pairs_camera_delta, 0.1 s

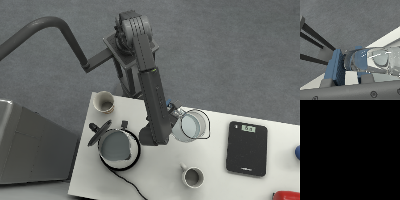R 77 23 942, 43 -51 75, 83 54 -11, 20. Camera 1140, 0 -28 -96

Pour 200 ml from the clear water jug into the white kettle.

position x=-6 y=-3 z=-12 rotation rx=+0.5 ry=+2.5 rz=+8.6 grip=-20
